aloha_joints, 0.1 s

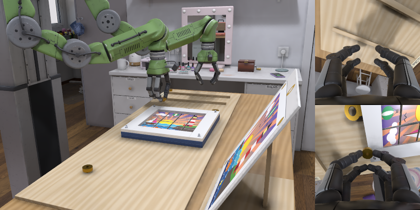R joints -43 1 50 58 128 137 -89, 419 119 78, 1 1 -100, -16 -99 -1, 20, tips 18 -17 147, 18 18 146, -18 6 143, -18 -6 142. L joints 27 26 16 67 126 140 119, 541 432 79, 0 0 -100, -94 -34 0, 34, tips 18 25 147, 18 -25 147, -18 -25 147, -18 25 147. Torso joints 792. Base. Camera 851 -983 400, -35 89 -29, 93 36 -3
[0.469, 0.458, 0.273, 1.175, 2.194, 2.451, 2.071, 0.27, 0.018, 0.025, 0.147, 0.018, -0.025, 0.147, -0.018, -0.025, 0.147, -0.018, 0.025, 0.147, -0.750, 0.015, 0.865, 1.004, 2.242, 2.383, -1.560, 0.16, 0.018, -0.017, 0.147, 0.018, 0.018, 0.146, -0.018, 0.006, 0.143, -0.018, -0.006, 0.142, 0.792, 0.000, 0.000, 0.000]

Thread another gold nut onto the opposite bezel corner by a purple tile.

[0.361, 0.452, 0.270, 1.190, 2.184, 2.466, 2.141, 0.27, 0.018, 0.025, 0.147, 0.018, -0.025, 0.147, -0.018, -0.025, 0.147, -0.018, 0.025, 0.147, -0.637, -0.226, 1.041, 1.098, 2.188, 2.464, -1.818, 0.04, 0.018, -0.005, 0.142, 0.018, 0.001, 0.140, -0.018, 0.000, 0.140, -0.018, -0.002, 0.140, 0.793, 0.000, 0.000, 0.000]
